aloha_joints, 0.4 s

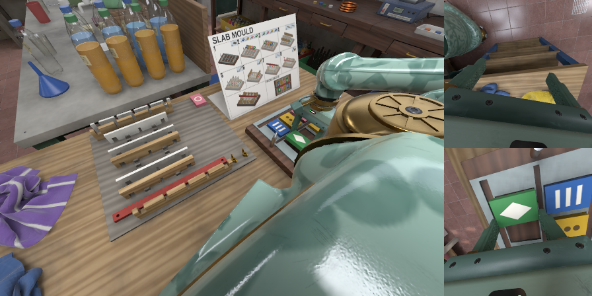R joints 90 129 -101 132 113 -90 -47, 173 -498 891, -4 7 -100, 97 -25 -6, 70. L joints 82 128 -72 117 135 -107 -10, 204 578 1013, 1 0 -100, 58 82 1, 110. Torso joints 285. Base. Head -48 54. Camera 136 -54 1311, 39 -44 -81, -74 -67 0
[1.435, 2.226, -1.263, 2.047, 2.356, -1.860, -0.175, 1.00, 1.575, 2.252, -1.754, 2.306, 1.978, -1.565, -0.812, 0.64, 0.285, 0.000, 0.000, 0.000, -0.837, 0.943]

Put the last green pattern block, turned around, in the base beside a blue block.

[1.435, 2.226, -1.263, 2.047, 2.356, -1.860, -0.175, 1.00, 1.595, 2.259, -1.800, 2.283, 1.965, -1.529, -0.871, 0.53, 0.285, 0.000, 0.000, 0.001, -0.836, 0.943]
